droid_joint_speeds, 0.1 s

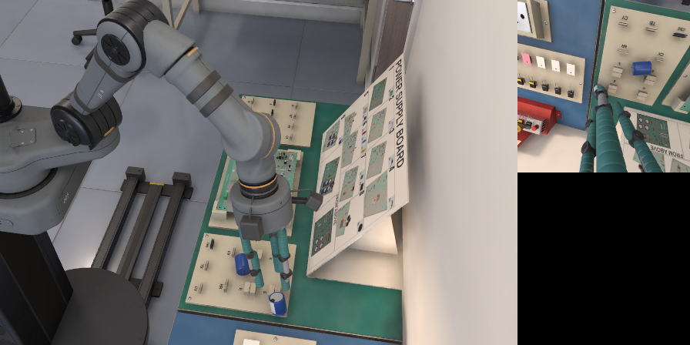R joints -25 46 28 100 -24 45 102, 599 -133 886, 17 -21 -96, -78 57 -27, 42. Torso joints 670. Base. Camera 656 -700 1775, -10 67 -73, 99 15 0

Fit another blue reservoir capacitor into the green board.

[0.02, 0.05, 0.09, 0.11, 0.05, -0.34, -0.16, 0.67, 0.000, 0.000, 0.000, 0.00]
